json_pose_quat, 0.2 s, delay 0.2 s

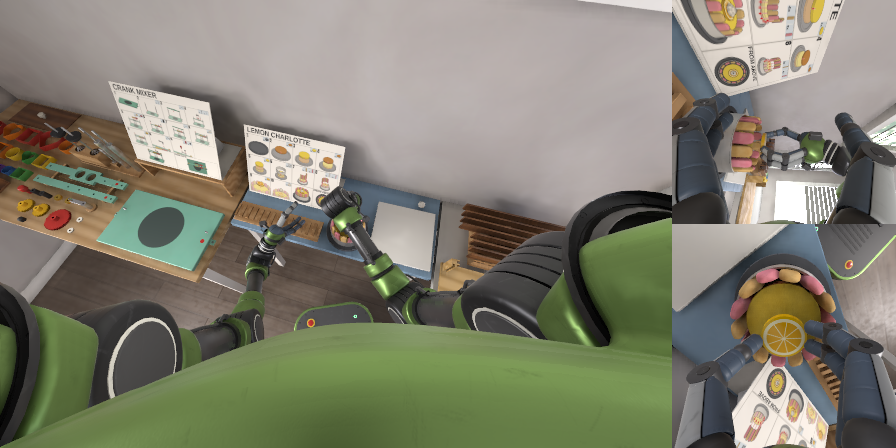R 472 -109 127, 0 0 -100, -67 75 0, 46, tips 0 -33 145, 12 30 146, -12 30 146. L 511 82 152, 66 -75 1, 0 1 100, 116, tips 0 67 146, 12 -66 147, -12 -65 147. Base. Camera 93 -8 933, 41 -6 -91, -14 -99 0
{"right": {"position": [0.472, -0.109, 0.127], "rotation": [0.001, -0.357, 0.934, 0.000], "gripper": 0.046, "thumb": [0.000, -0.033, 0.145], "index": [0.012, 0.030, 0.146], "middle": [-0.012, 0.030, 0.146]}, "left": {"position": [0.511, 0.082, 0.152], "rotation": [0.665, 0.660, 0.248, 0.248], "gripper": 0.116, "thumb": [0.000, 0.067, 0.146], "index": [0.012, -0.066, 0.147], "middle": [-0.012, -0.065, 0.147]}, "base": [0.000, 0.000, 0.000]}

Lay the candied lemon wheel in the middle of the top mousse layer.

{"right": {"position": [0.473, -0.110, 0.124], "gripper": 0.031, "thumb": [0.000, -0.028, 0.145], "index": [0.012, 0.027, 0.147], "middle": [-0.012, 0.028, 0.146]}, "left": {"middle": [-0.012, -0.066, 0.147]}}
